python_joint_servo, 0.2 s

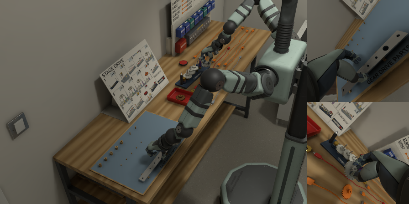R joints 133 26 48 124 57 17 7, 481 -141 130, 0 0 -100, 100 -10 0, 14, tips 13 26 104, 20 53 105, 5 52 105, -8 34 49. L joints 147 48 -49 96 -33 -8 -52, 389 563 45, 0 0 -100, -100 -2 0, 42, tips 13 -12 104, 20 -67 105, 5 -67 105, -9 -34 55. Torso joints 745. Base. Camera -241 1445 1203, 46 -64 -62, -84 -53 -7
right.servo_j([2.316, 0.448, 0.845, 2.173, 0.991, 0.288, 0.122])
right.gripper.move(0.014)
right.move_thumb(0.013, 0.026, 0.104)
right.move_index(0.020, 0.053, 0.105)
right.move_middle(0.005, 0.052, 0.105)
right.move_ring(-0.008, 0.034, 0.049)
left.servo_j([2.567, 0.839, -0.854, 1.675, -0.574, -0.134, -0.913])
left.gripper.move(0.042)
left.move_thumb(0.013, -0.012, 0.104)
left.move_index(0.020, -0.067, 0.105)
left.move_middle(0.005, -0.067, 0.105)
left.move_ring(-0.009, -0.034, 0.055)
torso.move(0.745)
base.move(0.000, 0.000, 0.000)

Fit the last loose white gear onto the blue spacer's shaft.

right.servo_j([2.294, 0.493, 0.802, 1.998, 0.924, 0.222, -0.075])
right.gripper.move(0.000)
right.move_thumb(0.013, 0.036, 0.101)
right.move_index(0.019, 0.048, 0.104)
right.move_middle(0.005, 0.046, 0.103)
right.move_ring(-0.008, 0.035, 0.048)
left.servo_j([2.566, 0.840, -0.853, 1.673, -0.573, -0.134, -0.912])
left.gripper.move(0.043)
left.move_middle(0.006, -0.067, 0.105)
